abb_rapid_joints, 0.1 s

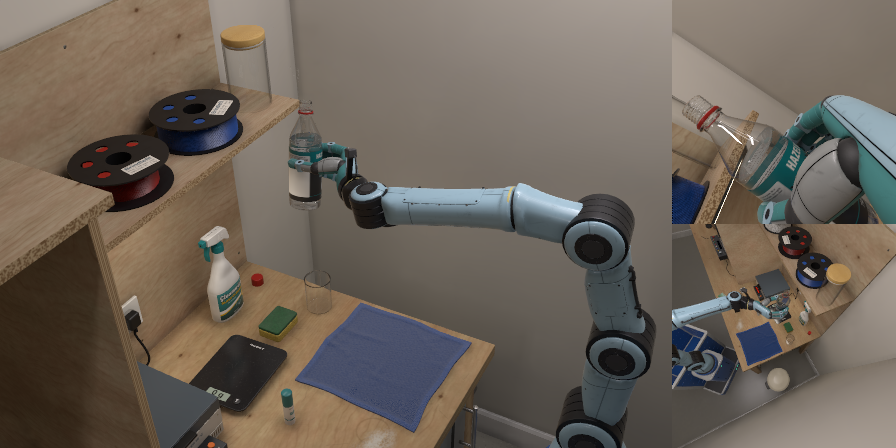R joints -51 -6 13 94 87 -42 13, 799 456 522, 69 72 -5, 71 -69 -11, 59, tips 17 15 148, 24 92 149, 4 91 149, -15 90 145, -33 90 130. Camera -717 724 1400, 80 -17 -57, -25 -97 -5
MoveAbsJ [-51.3,-5.5,12.6,93.8,87.0,-41.8,12.9], vmax, fine, tool0;
g_MoveTo 59.1;
Set_thumb [17.2,15.0,147.9];
Set_index [24.1,92.4,149.2];
Set_middle [4.1,91.4,149.1];
Set_ring [-15.1,90.4,144.7];
Set_little [-32.9,89.9,130.0];

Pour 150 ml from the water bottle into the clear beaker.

MoveAbsJ [-45.2,-9.6,14.6,99.4,86.8,-24.4,15.5], vmax, fine, tool0;
g_MoveTo 44.3;
Set_thumb [21.5,40.0,144.7];
Set_index [24.0,78.2,147.1];
Set_middle [4.6,83.3,147.7];
Set_ring [-14.2,85.4,143.9];
Set_little [-32.8,89.8,130.0];
